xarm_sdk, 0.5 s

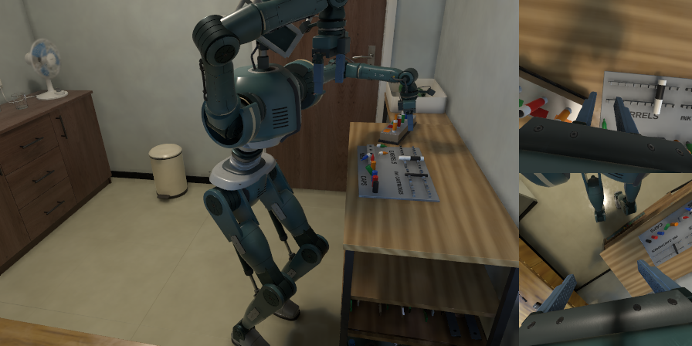R 327 -130 1239, 0 0 -100, 0 100 0, 110. L 381 556 906, 16 5 -99, 26 -96 0, 32. Base. Camera 751 -1028 1486, -53 72 -45, 82 57 -5
right.set_servo_cartesian([327.1, -130.5, 1239.4, -180.0, 0.0, -180.0])
right.set_gripper_position(850)
left.set_servo_cartesian([381.2, 556.0, 906.0, -179.8, -9.3, 15.2])
left.set_gripper_position(249)
base.move(0.0, 0.0, 0.0)

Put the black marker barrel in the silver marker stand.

right.set_servo_cartesian([327.3, -130.6, 1239.3, -180.0, 0.0, -180.0])
left.set_servo_cartesian([434.4, 433.8, 884.5, -180.2, 20.3, 23.6])
